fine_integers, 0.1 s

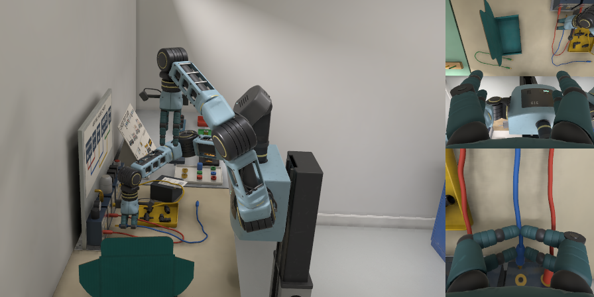R 491 -188 46, -1 0 -100, -2 100 0, 0, tips 19 -7 109, 19 9 109, -19 12 108, -19 -10 108. L 332 109 544, 0 0 -100, 0 -100 0, 112, tips 19 66 131, 19 -66 131, -19 -66 131, -19 66 131. Base. Camera 256 1503 1032, -5 -93 -35, -100 3 6
49148,-18797,4551,289,-31346,21,0,1857,-732,10883,1857,850,10860,-1857,1230,10804,-1857,-1045,10750,33168,10894,54426,31404,15,-26,11170,1858,6610,13104,1857,-6610,13103,-1857,-6609,13103,-1857,6614,13101,0,0,0

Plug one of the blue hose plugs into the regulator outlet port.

49861,-18562,4516,319,-31373,20,0,1857,991,9021,1857,-1523,7997,-1857,-1131,8178,-1857,1219,8170,33143,10872,54442,31399,15,-36,11170,1858,6610,13104,1857,-6610,13103,-1857,-6609,13103,-1857,6614,13101,-9,3,-1
